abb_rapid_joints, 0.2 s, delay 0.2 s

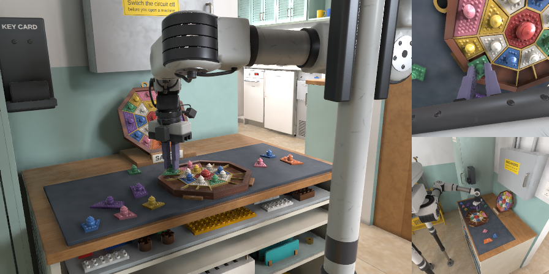R joints -93 95 104 104 88 75 36, 602 334 58, 0 0 -100, -72 -69 0, 15. Torso joints 648. Base. Camera -309 513 365, 93 -29 -24, -30 -95 -3
MoveAbsJ [-93.1,95.5,104.3,104.1,87.9,75.0,36.3], vmax, fine, tool0;
g_MoveTo 15.4;
Set_torso [647.9];
Set_base [0.0,0.0,0.0];

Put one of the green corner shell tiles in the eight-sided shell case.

MoveAbsJ [-93.0,94.7,105.3,104.4,89.4,73.9,35.2], vmax, fine, tool0;
g_MoveTo 0.4;
